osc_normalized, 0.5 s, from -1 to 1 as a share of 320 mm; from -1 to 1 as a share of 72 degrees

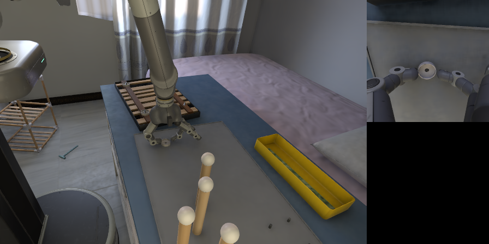R 548 -20 798, 5 0 -100, 100 8 5, 36, tips 0 -30 158, 30 122 159, 0 28 160, -30 125 157. Base. Camera 406 -676 1366, 25 78 -57, 96 -25 7

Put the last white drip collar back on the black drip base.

[0.001, 0.000, -0.003, 0.000, 0.000, 0.000, 0.81, 0.000, -0.004, -0.002, 0.000, -0.005, 0.003, 0.000, -0.011, -0.002, 0.000, -0.003, 0.003, 0.000, 0.000, 0.000]
